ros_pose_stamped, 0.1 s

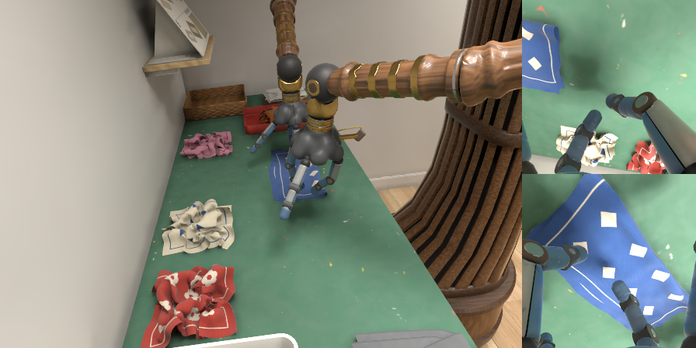R 570 -30 64, 0 2 -100, -1 100 2, 53, tips 0 -52 179, 144 0 159, 0 20 179, -146 0 157. L 575 308 127, 11 -8 -99, -80 59 -14, 17, tips 0 8 178, 146 0 157, 0 -29 179, -146 0 157. Base. Camera 706 1048 644, -1 -85 -52, -99 7 -10
right_pose: {position: {x: 0.5699, y: -0.0300, z: 0.0639}, orientation: {x: 0.007, y: -1.000, z: -0.008, w: 0.002}}
right_gripper: {position: 0.0526}
right_thumb: {thumb_x: 0.0000, thumb_y: -0.0523, thumb_z: 0.1787}
right_index: {index_x: 0.1440, index_y: 0.0001, index_z: 0.1594}
right_middle: {middle_x: -0.0003, middle_y: 0.0199, middle_z: 0.1791}
right_ring: {ring_x: -0.1460, ring_y: -0.0002, ring_z: 0.1575}
left_pose: {position: {x: 0.5748, y: 0.3083, z: 0.1271}, orientation: {x: -0.448, y: 0.891, z: -0.062, w: 0.031}}
left_gripper: {position: 0.0169}
left_thumb: {thumb_x: 0.0000, thumb_y: 0.0076, thumb_z: 0.1780}
left_index: {index_x: 0.1458, index_y: 0.0002, index_z: 0.1574}
left_middle: {middle_x: -0.0004, middle_y: -0.0290, middle_z: 0.1787}
left_ring: {ring_x: -0.1459, ring_y: -0.0001, ring_z: 0.1574}
base: {forward: 0.0000, left: 0.0000, turn_left: 0.000}

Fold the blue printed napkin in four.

right_pose: {position: {x: 0.5714, y: -0.0037, z: 0.0571}, orientation: {x: 0.007, y: -1.000, z: -0.009, w: 0.001}}
right_gripper: {position: 0.0524}
right_thumb: {thumb_x: 0.0000, thumb_y: -0.0524, thumb_z: 0.1787}
right_index: {index_x: 0.1468, index_y: -0.0006, index_z: 0.1567}
right_middle: {middle_x: -0.0003, middle_y: 0.0193, middle_z: 0.1792}
right_ring: {ring_x: -0.1465, ring_y: -0.0003, ring_z: 0.1571}
left_pose: {position: {x: 0.5674, y: 0.3356, z: 0.1360}, orientation: {x: -0.425, y: 0.902, z: -0.069, w: 0.030}}
left_gripper: {position: 0.0172}
left_thumb: {thumb_x: 0.0000, thumb_y: 0.0075, thumb_z: 0.1780}
left_index: {index_x: 0.1458, index_y: 0.0002, index_z: 0.1573}
left_middle: {middle_x: 0.0002, middle_y: -0.0301, middle_z: 0.1794}
left_ring: {ring_x: -0.1459, ring_y: -0.0001, ring_z: 0.1573}
base: {forward: 0.0000, left: 0.0001, turn_left: 0.000}
